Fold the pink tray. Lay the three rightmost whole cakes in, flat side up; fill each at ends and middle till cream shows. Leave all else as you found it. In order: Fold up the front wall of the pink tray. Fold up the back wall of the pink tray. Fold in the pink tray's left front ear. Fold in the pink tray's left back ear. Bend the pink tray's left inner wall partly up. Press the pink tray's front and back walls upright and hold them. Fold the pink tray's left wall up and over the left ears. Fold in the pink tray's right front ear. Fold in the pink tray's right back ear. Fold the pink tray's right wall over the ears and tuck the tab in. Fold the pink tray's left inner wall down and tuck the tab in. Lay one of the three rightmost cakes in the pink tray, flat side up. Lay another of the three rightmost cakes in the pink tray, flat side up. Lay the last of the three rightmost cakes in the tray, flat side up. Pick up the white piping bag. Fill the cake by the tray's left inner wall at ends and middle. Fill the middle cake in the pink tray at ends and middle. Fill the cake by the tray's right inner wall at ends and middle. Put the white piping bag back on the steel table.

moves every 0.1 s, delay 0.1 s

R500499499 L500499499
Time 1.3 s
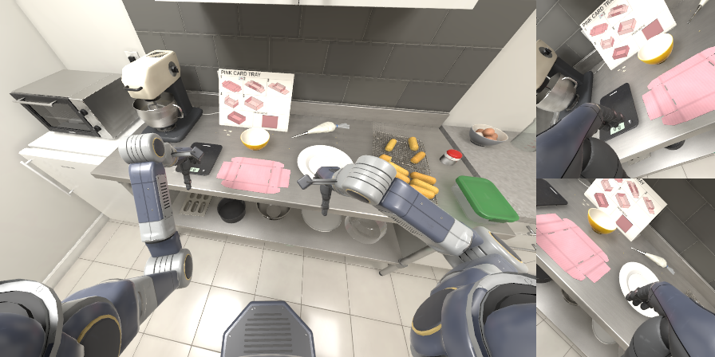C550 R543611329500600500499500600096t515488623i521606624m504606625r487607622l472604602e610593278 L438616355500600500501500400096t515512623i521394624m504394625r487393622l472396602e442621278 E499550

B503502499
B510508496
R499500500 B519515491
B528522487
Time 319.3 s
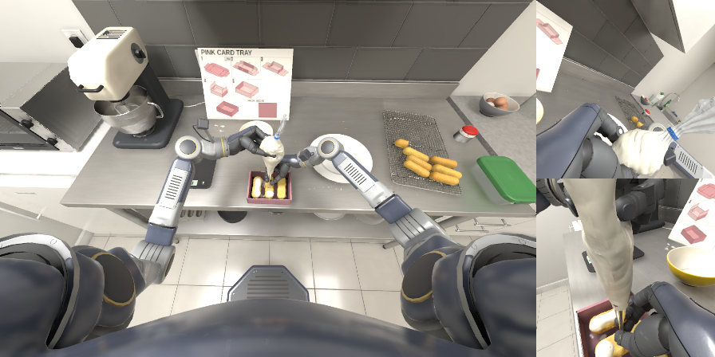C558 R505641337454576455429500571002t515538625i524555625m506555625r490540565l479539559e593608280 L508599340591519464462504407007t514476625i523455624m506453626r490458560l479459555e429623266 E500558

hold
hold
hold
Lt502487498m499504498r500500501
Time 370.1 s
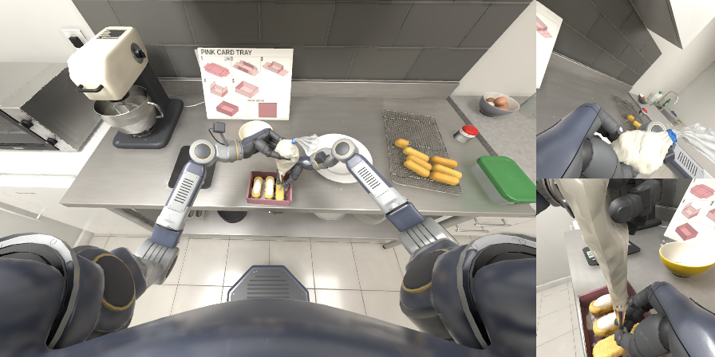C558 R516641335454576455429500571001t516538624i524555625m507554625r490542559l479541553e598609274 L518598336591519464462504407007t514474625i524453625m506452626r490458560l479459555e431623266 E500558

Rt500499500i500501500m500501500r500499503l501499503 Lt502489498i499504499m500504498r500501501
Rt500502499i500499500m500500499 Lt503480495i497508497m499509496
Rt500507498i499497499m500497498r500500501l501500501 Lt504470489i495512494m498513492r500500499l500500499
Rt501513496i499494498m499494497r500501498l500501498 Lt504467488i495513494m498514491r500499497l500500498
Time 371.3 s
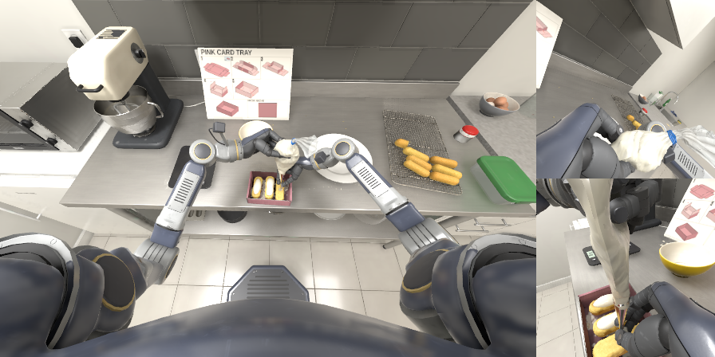C558 R516640335454577455429500571000t515539624i524554625m506553625r490543556l478542551e598609274 L518598336591519464462504407000t514468624i523455624m506454625r490457556l478458551e431623266 E500558

Rt501500500i499500500r500499503l501499502 Lt504479493i497509496m499510495
Rr500499504l501498503 Lt503482494i497507497m499508495
Rt500500499m501500499r500499503l501499503 Lt503484495i497506497m499508495
Rt499500500r500499503l500499503 Lt503485496m500507496
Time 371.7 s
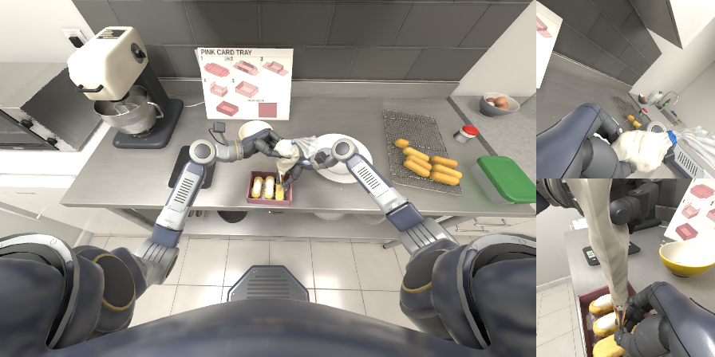C558 R516640335454577455429500571001t516538624i523556625m506553625r490542560l479540554e598609274 L518598336591519464462504407000t514470624i523454624m504454625r489457556l478458551e431623266 E500558

Ri501499500m500501500 Lt503486496i498505498m502506497
Rt500504499i500498499m500499500 Lt503485496m502505497
Rt501508497i500496499m500497499r500500498l500500499 Lt503485496
Rt500504498i500498499m500498499l501501498 Lt502486496
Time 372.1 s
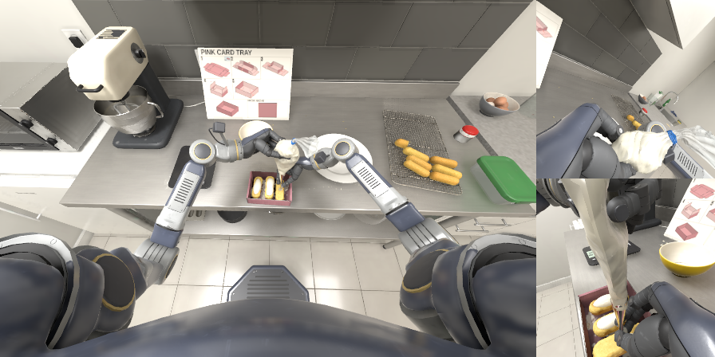C558 R516640335454576455429500571001t515538624i523555625m506553625r490541562l478540556e598609274 L518598336591519464462504407003t514472625i523454624m507454625r489457556l478458551e431623266 E500558

Rt500502500r500501498 Li499505498
Lt502487497
Rt501505499i499498500m500498499
Rr499500499l500500499 Li498504498
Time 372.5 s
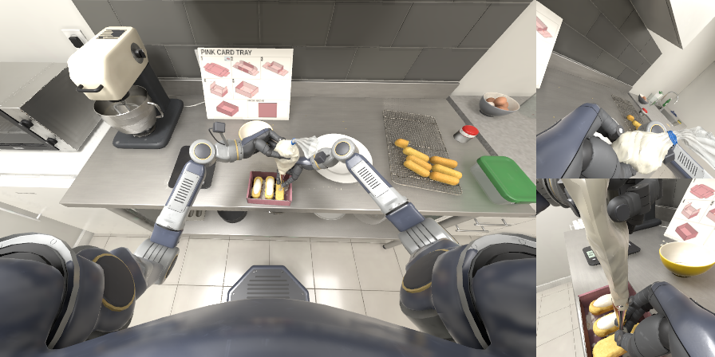C558 R516640335454577455429500571001t515538624i524555625m506553624r490542560l479541554e598609274 L518598336591519464462504407003t514472624i524454624m507453625r489457556l478458551e431623266 E500558

Rt500503499m500498500 Lm499505497
Ri500498499
Rt500502500i500499500m500499500r500500501l500500501
Rt500501500r500500502
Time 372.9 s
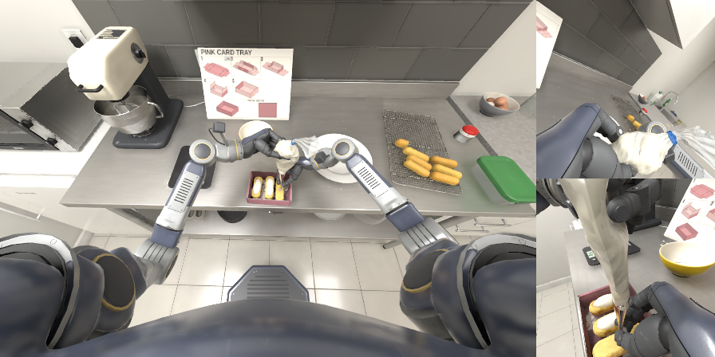C558 R516640335454576455429500571001t515538624i524555625m507553625r490541559l478541553e598609274 L518598336591519464462504407003t513473625i523455624m506454625r489457556l478458551e431623266 E500558

Rl501499502
Rr500499502l501499502
Rt500501500r500499502l501499502
Rr500499502l500500502
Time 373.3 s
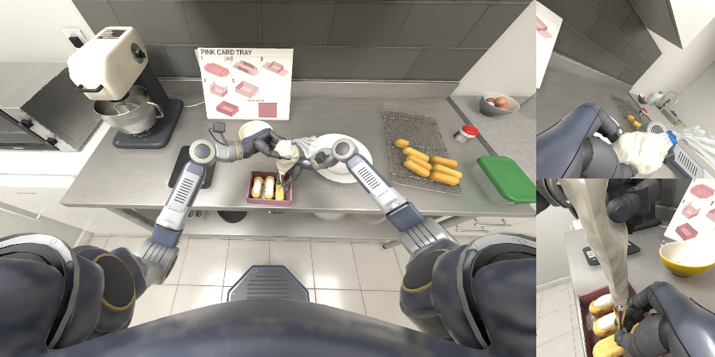C558 R516640335454576455429500571001t515538624i524555626m507553625r490541561l479540556e598609274 L518598336591519464462504407003t513473625i523456624m506454625r489457556l478458551e431623266 E500558

Rt500500499i500500499m499500500r500500502
Rl500500501
Rr500500501
Rr500500501l501500501
